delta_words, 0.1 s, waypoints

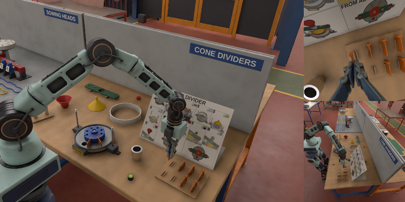R 124 782 839, 0 100 0, 83 0 -56, 2. Base. Camera 1714, 3 52 86, 100 -5 0

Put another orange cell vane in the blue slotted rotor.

R left 43 up 27 away 2 tipaway 0 close 2 B500500500
